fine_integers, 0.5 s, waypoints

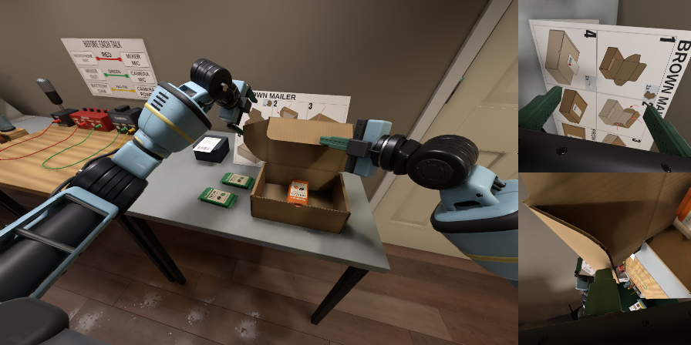R 640 -49 234, 61 76 -24, -38 1 -92, 0. L 777 196 222, 72 -17 -67, 65 -17 74, 108. Base. Camera 226 21 446, 75 19 -63, 24 -97 0
64047,-4883,23437,-16040,8618,-2578,0,77708,19577,22154,18949,14773,6686,10801,0,0,0

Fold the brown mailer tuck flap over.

63117,-4955,28088,-16207,8946,-2285,0,77721,19572,22135,18951,14771,6680,10801,-4,11,-3
